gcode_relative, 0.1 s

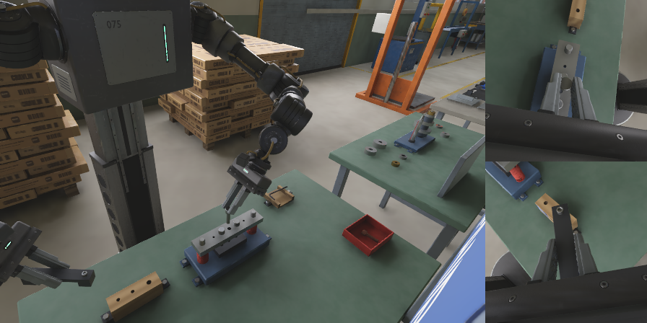R 354 -383 153, 50 50 -71, 70 -71 0, 24. L 485 -12 178, -11 -61 -79, -98 18 0, 16. Base. Camera 828 -402 670, -52 65 -55, 75 66 6

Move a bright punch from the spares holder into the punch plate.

T1 G91 G1 X0.0 Y0.0 Z0.0 A0.0 B0.0 C0.0 S0.4
T2 G91 G1 X0.4 Y0.7 Z-4.6 A0.0 B0.0 C0.0 S0.0
